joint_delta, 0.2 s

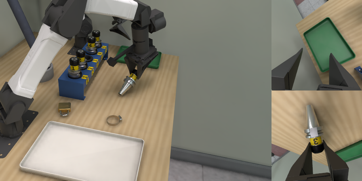R joints 47 37 68 60 86 -12, 365 33 62, 12 23 -96, -86 51 1, 34. L joints -20 -43 150 39 75 120, 312 305 109, 60 -6 -80, -58 -72 -38, 75. Camera 465 -807 585, -9 81 -58, 98 17 10

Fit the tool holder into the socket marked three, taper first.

R493471480577498495489
